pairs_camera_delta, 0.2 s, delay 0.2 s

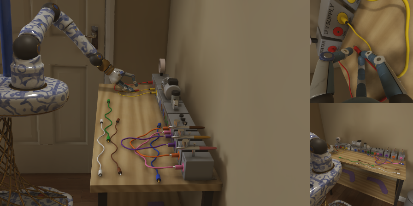R -128 -78 2019, 71 61 34, -69 71 17, 14, tips 0 -32 147, 8 3 149, -5 3 146. Base. Camera 660, 6 -93 -35

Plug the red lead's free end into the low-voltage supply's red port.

position x=+0 y=+1 z=+0 rotation rx=+0.0 ry=+0.0 rz=+0.1 grip=-1 thumb thumb_x=+0 thumb_y=+0 thumb_z=-1 index index_x=-7 index_y=-1 index_z=-3 middle middle_x=+9 middle_y=+6 middle_z=-4 | base forward=+0 left=+0 turn_left=+0.0
